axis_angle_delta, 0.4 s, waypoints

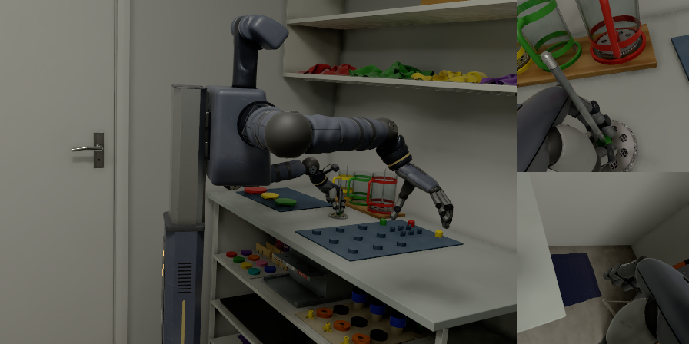R 398 -440 241, 0 0 -100, 87 -50 0, 96, tips 15 -12 123, 21 106 124, 4 106 125, -13 107 122, -28 104 102. L 546 419 28, 21 -28 -94, -81 -59 -1, 7, tips 16 -36 124, 23 -56 124, 6 -60 124, -10 -41 58, -21 -41 52. Base. Camera -263 -1557 565, 23 96 -19, 97 -22 5

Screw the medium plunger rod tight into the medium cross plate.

right position: 0.1 0.0 0.0; rotation: -0.45 0.88 -0.14 0.1
left position: 0.2 0.1 -0.3; rotation: 0.01 0.00 -1.00 37.7; gripper: 0.0; thumb: 0.1 -2.0 -0.8; index: -0.1 0.6 -0.2; middle: 0.0 1.1 -0.4; ring: 0.0 -0.2 -0.2; little: 0.0 -0.1 -0.1
base: 0.0 0.0 0.0
